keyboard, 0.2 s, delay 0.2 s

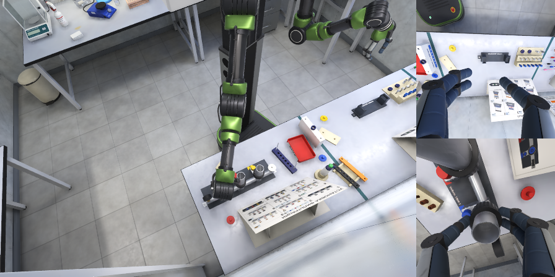R -46 1103 314, -1 100 -2, 15 -2 -99, 48, tips 0 -34 145, 12 30 146, -12 32 147. L 716 832 878, 17 98 -11, 92 -12 36, 48, tips 0 33 145, 12 -32 147, -12 -32 146. Base. Camera 1218, -9 87 48, 99 10 0

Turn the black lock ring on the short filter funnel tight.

R> a1 s2 e23 x15
